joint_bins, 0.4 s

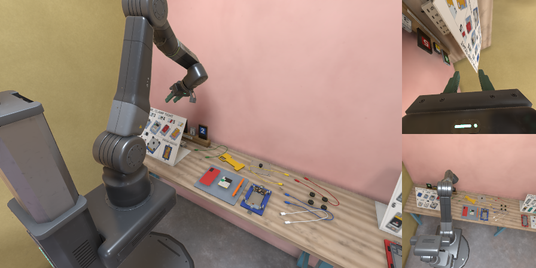R joints -8 34 83 50 69 95, 526 188 311, -5 72 -70, -94 20 28, 44. Torso joints 439. Base. Camera -228 -478 711, 72 45 -52, 54 -84 2

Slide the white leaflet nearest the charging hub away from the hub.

100 169 80 118 166 156 103 128 128 128 128
